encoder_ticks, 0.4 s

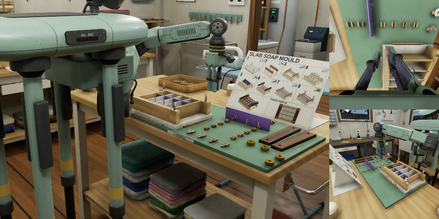R joints -42 114 74 99 63 101 32, 677 -107 996, -1 0 -100, -100 9 1, 21. Torso joints 584. Base. Camera -531 -917 1354, 71 64 -31, 67 -74 1
1574,3348,2892,3170,2763,3198,2416,21,584,0,0,2048

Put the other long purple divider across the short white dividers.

1760,3326,2991,3074,2816,3146,2365,21,585,0,0,2048
